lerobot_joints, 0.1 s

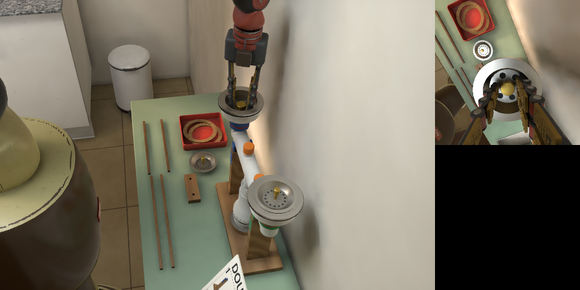R joints -13 13 31 89 0 47 125, 582 133 329, -1 0 -100, 93 -36 -1, 31. Torso joints 419. Camera 351 -675 1011, 15 69 -71, 98 -19 2
{"j1.pos": -13.4, "j2.pos": 12.8, "j3.pos": 30.8, "j4.pos": 89.5, "j5.pos": 0.2, "j6.pos": 47.2, "j7.pos": 124.6, "grip.pos": 24, "t1.pos": 419.3}

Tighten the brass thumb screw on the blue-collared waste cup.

{"j1.pos": -13.5, "j2.pos": 12.7, "j3.pos": 30.9, "j4.pos": 89.5, "j5.pos": -0.1, "j6.pos": 47.2, "j7.pos": 96.1, "grip.pos": 24, "t1.pos": 419.3}
